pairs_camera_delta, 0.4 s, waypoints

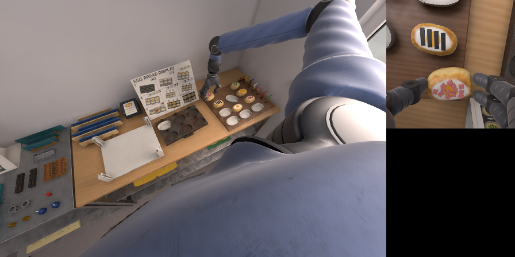R 126 -254 1026, 0 50 87, -86 45 -26, 72, tips 0 -47 177, 15 45 178, -15 49 178. Base. Head -31 60. Camera 850, 0 -49 -87

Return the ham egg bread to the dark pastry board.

position x=+27 y=-29 z=+17 rotation rx=+0.5 ry=+0.5 rz=+0.5 grip=-2 thumb thumb_x=+0 thumb_y=+1 thumb_z=+0 index index_x=+0 index_y=-3 index_z=+0 middle middle_x=+0 middle_y=+0 middle_z=+0 | base forward=+0 left=+0 turn_left=+0.0
